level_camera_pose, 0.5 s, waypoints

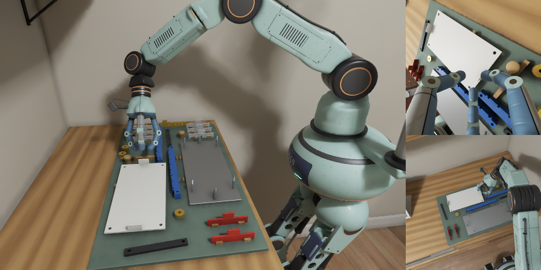R -174 405 689, 7 83 -55, -11 55 83, 31, tips 0 -24 147, 20 12 146, -20 12 147. Base. Camera 1353, 1 47 88, 100 -2 0
R457601422507583445489555583031t500500500i500500500m500500500 B500500500

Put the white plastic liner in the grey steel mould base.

R456614422506583445490555583032i500500501
